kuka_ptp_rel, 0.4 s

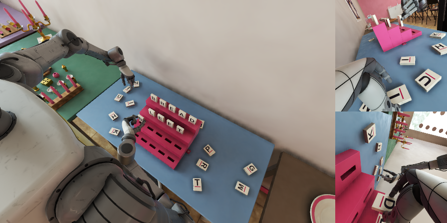R joints 5 22 -79 112 -61 -45 2, 383 76 128, 93 -1 -36, 4 100 8, 21, tips 14 24 134, 16 74 135, 7 48 68, -11 47 60. L joints 63 50 -125 44 -4 68 59, 576 386 37, -25 0 -97, 0 100 0, 36, tips 13 -15 134, 16 -87 136, 6 -47 80, -11 -43 71. Torso joints 812. Base. Camera 133 -308 852, 44 33 -83, 58 -81 -2

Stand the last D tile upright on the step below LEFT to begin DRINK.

R: PTP_REL {A1 0.54, A2 -0.22, A3 -0.38, A4 -1.46, A5 0.54, A6 0.74, A7 -0.56}
R: GRIP(6.2)
L: PTP_REL {A1 -0.03, A2 -0.02, A3 0.00, A4 -0.06, A5 0.02, A6 0.03, A7 -0.02}
L: GRIP(35.6)
